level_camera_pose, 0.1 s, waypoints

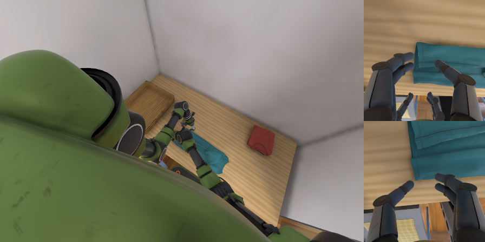R -32 912 297, 4 100 6, 80 0 -59, 42, tips 0 -30 145, 12 29 147, -12 29 147. L 47 912 403, -3 100 -4, 81 0 -59, 41, tips 0 29 145, 12 -29 147, -12 -29 147. Base. Camera 990, 0 89 45, 100 0 0
R492728324504600506580500441042t500500500i500500500m500500500 L512728351497600496581500441041t500500500i500500500m500500500 B500500500

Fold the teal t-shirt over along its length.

R492732324504600506581500441042 L512732351497600496581500442041 B500501500
